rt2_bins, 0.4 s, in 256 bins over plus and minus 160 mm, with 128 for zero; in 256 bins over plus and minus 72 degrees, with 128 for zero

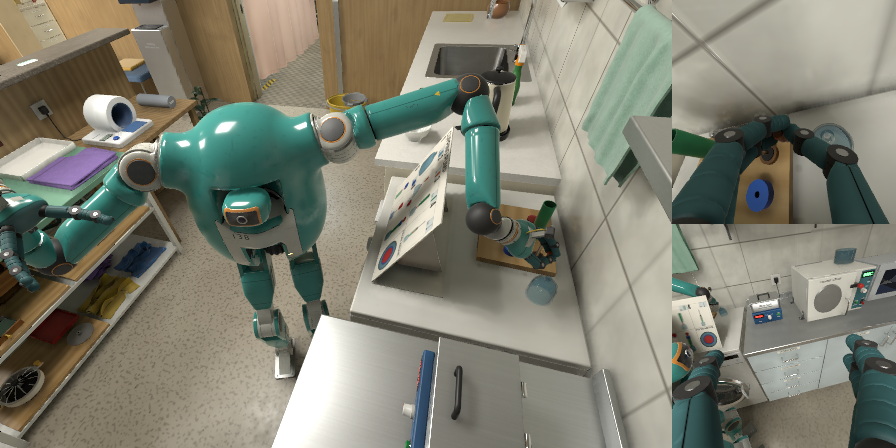R 330 -278 372, 54 76 -37, 80 -60 -6, 126, tips 0 -75 146, 12 74 147, -12 74 147. L 334 699 116, 12 81 -57, 79 -43 -45, 0, tips 0 7 145, 12 -2 144, -12 -13 147. Base. Camera 791 148 777, -71 6 -70, 15 99 -7

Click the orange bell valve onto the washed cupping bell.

0 128 128 128 128 128 128 0 128 128 128 128 128 128 128 128 128 131 127 128 128 128 128 255 128 128 128 128 128 128 128 128 128 128 128 128
